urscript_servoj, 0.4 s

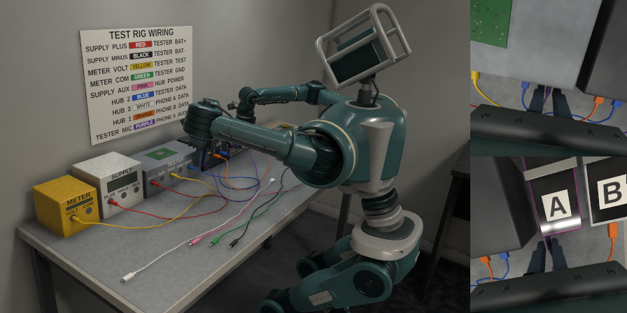R joints 94 26 -91 90 -95 86 -115, 520 -82 61, 18 0 -98, 0 -100 0, 13. L joints 108 34 -109 96 -85 74 -120, 519 147 61, 18 -1 -98, 0 -100 1, 16. Torso joints 267. Base. Camera -313 1110 611, 53 -75 -38, -80 -59 4
servoj([1.6470, 0.4474, -1.5922, 1.5790, -1.6614, 1.5048, -2.0073]) # right
rq_move(224) # right
servoj([1.8778, 0.6005, -1.9065, 1.6685, -1.4865, 1.2895, -2.0977]) # left
rq_move(217) # left
set_torso([0.267])
set_base([0.000, 0.000, 0.0000])

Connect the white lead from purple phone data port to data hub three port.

servoj([1.6919, 0.4553, -1.5640, 1.6204, -1.6223, 1.5584, -1.9481]) # right
servoj([1.9554, 0.7173, -1.8919, 1.7736, -1.4562, 1.3700, -2.0196]) # left
rq_move(201) # left
set_base([0.000, 0.000, 0.0001])
